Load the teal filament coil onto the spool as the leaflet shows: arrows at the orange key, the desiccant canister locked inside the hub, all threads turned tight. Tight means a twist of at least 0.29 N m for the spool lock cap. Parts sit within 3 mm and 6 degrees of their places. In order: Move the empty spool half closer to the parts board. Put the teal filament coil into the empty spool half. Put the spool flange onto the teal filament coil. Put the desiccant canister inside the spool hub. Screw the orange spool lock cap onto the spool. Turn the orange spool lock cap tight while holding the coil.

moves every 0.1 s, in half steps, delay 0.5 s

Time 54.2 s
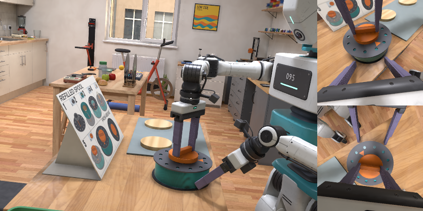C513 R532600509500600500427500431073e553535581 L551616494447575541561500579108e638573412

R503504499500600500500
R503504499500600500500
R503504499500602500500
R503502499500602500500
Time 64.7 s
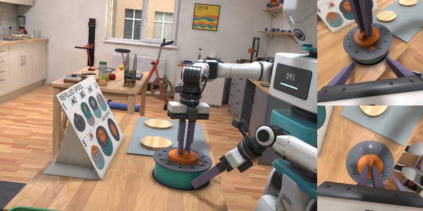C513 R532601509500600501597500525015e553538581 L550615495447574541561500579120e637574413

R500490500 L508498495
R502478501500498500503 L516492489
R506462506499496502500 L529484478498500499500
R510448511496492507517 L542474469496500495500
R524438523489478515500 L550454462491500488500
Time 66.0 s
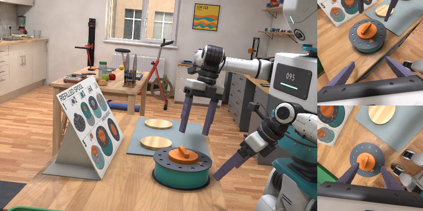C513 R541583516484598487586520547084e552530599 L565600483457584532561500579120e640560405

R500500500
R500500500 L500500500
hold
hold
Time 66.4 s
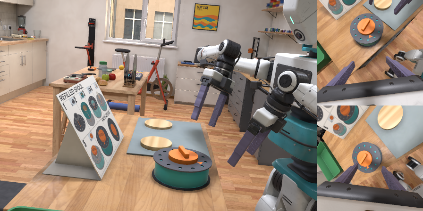C513 R547576522474594476572535560090e554528611 L572588478469592523561500579120e632554405

hold
hold
hold
hold
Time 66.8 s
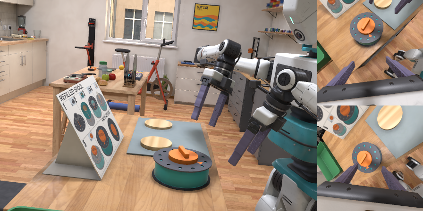C513 R547576522474594477572535560090e554528610 L572588478471593523561500579120e631554406

hold
hold
hold
hold
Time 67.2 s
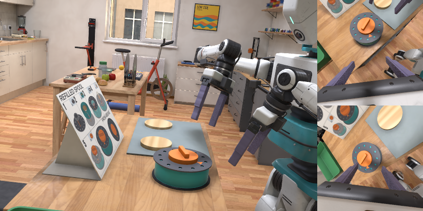C513 R547576522474594477572535560090e554528610 L572587478471593523561500579120e631553406

hold
hold
hold
hold
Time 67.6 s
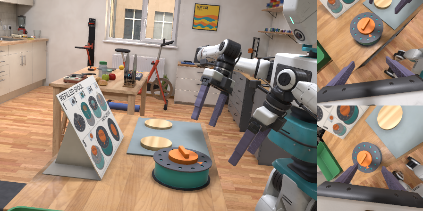C513 R547576522474594477572535560090e554528610 L572587478471593523561500579120e631553406

done
